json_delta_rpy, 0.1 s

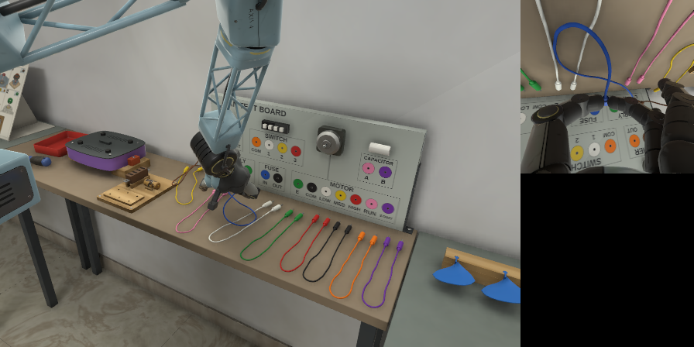R 690 -217 72, 68 10 -73, 4 98 18, 4, tips 0 -17 159, 30 94 176, 0 10 161, -30 95 176. Camera -171 -590 601, 84 29 -45, 34 -94 2

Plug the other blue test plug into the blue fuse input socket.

{"arm": {"position": {"x": 15.9, "y": -6.7, "z": -3.3}, "rotation": {"roll": -0.4, "pitch": 0.0, "yaw": -2.1}, "grip": 0.00}}
